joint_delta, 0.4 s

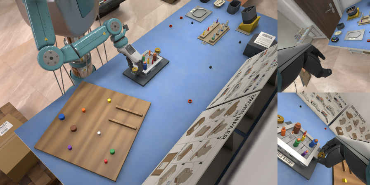R joints 20 41 -45 120 5 -91 76, 411 -246 65, 0 0 -100, 89 -45 0, 16, tips 16 31 124, 22 63 125, 6 61 124. L joints 71 101 -76 123 56 -62 64, 378 498 248, 0 0 -100, -87 -50 0, 26, tips 15 -18 124, 15 -75 125, 7 -43 74. Torso joints 424. Base. Camera 592 -1006 858, -13 62 -78, 98 21 0

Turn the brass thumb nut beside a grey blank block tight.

R505450509480463420555485t509538481i498479492m499485493 L500500500499500501500500 B500500500
